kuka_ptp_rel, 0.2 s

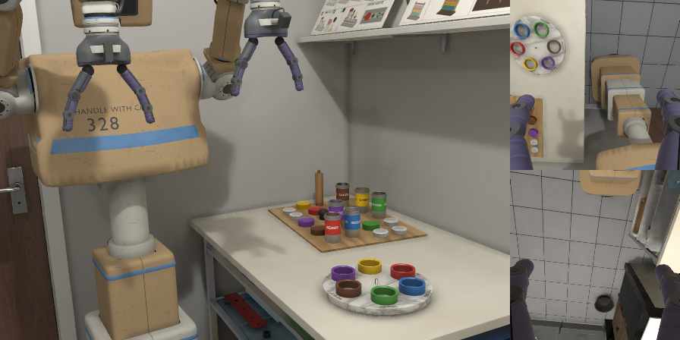R joints 141 -2 -119 71 -84 57 62, 394 -114 469, 0 0 -100, 0 100 0, 126, tips 0 -74 146, 0 74 147. L joints 147 -4 -146 61 -82 75 -141, 423 200 508, 0 0 -100, 0 -100 0, 126, tips 0 75 146, 0 -74 147. Torso joints 622. Base. Camera 1365 -339 568, -86 46 -21, 48 88 -4

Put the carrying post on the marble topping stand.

R: PTP_REL {A1 -0.03, A2 -0.04, A3 -0.08, A4 -0.08, A5 0.02, A6 0.04, A7 -0.06}
L: PTP_REL {A1 -0.12, A2 0.20, A3 0.20, A4 0.08, A5 -0.04, A6 -0.30, A7 0.04}
